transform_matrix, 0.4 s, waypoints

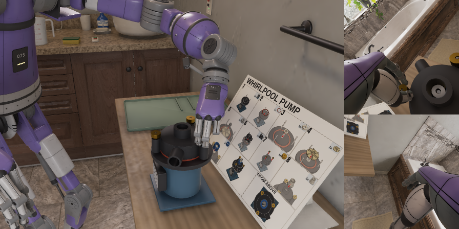R 391 -345 222, 0 0 -100, 100 0 0, 96, tips 15 -12 123, 21 106 124, 4 106 125, -13 107 122. L 608 40 201, -1 0 -100, -27 96 0, 16, tips 24 -31 124, 24 -60 124, 7 -64 125, -10 -43 56. Base. Camera 828 -571 596, -40 80 -45, 89 45 1
right matrix: 0.000 1.000 0.000 0.391 1.000 0.000 0.000 -0.345 0.000 0.000 -1.000 0.222; gripper: 0.096; thumb: 0.015 -0.012 0.123; index: 0.021 0.106 0.124; middle: 0.004 0.106 0.125; ring: -0.013 0.107 0.122
left matrix: -0.964 -0.265 -0.005 0.608 -0.265 0.964 -0.002 0.040 0.006 -0.001 -1.000 0.201; gripper: 0.016; thumb: 0.024 -0.031 0.124; index: 0.024 -0.060 0.124; middle: 0.007 -0.064 0.125; ring: -0.010 -0.043 0.056
base: 0.000 0.000 0.000

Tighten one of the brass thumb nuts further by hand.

right matrix: 0.000 1.000 0.000 0.391 1.000 0.000 0.000 -0.344 0.000 0.000 -1.000 0.222
left matrix: -0.647 -0.763 -0.005 0.610 -0.763 0.647 0.004 0.044 0.001 0.007 -1.000 0.201; gripper: 0.028; thumb: 0.018 -0.024 0.124; index: 0.024 -0.068 0.125; middle: 0.007 -0.070 0.125; ring: -0.010 -0.042 0.061
